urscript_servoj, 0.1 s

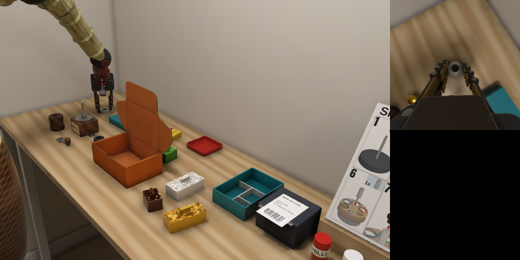R joints -10 55 24 59 38 24 -67, 835 213 33, 32 32 -89, 69 -72 -1, 37. Torso joints 363. Base. Camera -283 -847 625, 80 43 -43, 48 -88 2
servoj([-0.1723, 0.9641, 0.4125, 1.0257, 0.6687, 0.4275, -1.1659])
rq_move(183)
set_torso([0.363])
set_base([0.000, 0.000, 0.0000])

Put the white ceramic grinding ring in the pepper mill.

servoj([-0.1711, 0.9359, 0.4141, 1.0458, 0.6609, 0.4349, -1.1621])
rq_move(200)
